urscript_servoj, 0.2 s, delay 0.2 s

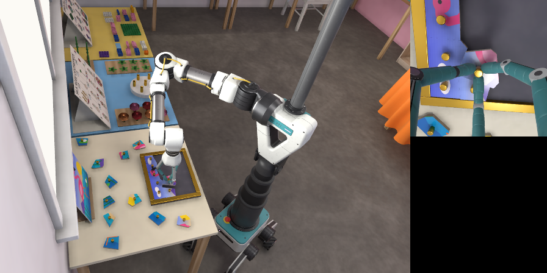R joints 99 73 -114 121 -99 73 103, 378 -289 56, 0 0 -100, -59 81 0, 8, tips 0 -11 199, 9 5 199, -8 5 199. Torso joints 330. Base. Camera 1061 311 1328, -58 -39 -72, -67 72 16
servoj([1.7212, 1.2703, -1.9957, 2.1034, -1.7250, 1.2728, 1.7951])
rq_move(244)
set_thumb([0.000, -0.011, 0.199])
set_index([0.009, 0.005, 0.199])
set_middle([-0.008, 0.005, 0.199])
set_torso([0.330])
set_base([0.000, 0.000, 0.0000])

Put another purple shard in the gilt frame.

servoj([1.6950, 1.2601, -2.0019, 2.0906, -1.7356, 1.2479, 1.8037])
rq_move(255)
set_thumb([0.000, -0.005, 0.197])
set_index([0.000, 0.000, 0.196])
set_middle([0.002, -0.001, 0.195])
